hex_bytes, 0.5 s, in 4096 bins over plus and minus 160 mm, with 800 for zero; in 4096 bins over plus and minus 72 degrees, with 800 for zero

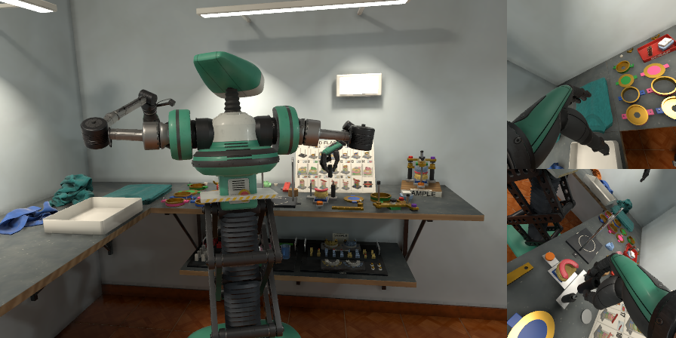R 363 367 1851, 1 100 1, -100 1 -3, 13, tips 15 31 124, 24 60 126, 6 59 125, -10 43 56, -22 42 51. L -464 188 1810, -1 100 -1, 16 0 -99, 96, tips 15 12 123, 21 -106 124, 4 -106 125, -13 -107 122, -28 -104 102. Base. Camera 523, -1 19 98, 100 3 0

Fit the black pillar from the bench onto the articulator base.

656BC58417F580F471FF8800800800800800800800800800800800800800800800800800800800800800000800800800800800800800800800800800800800800800800800800
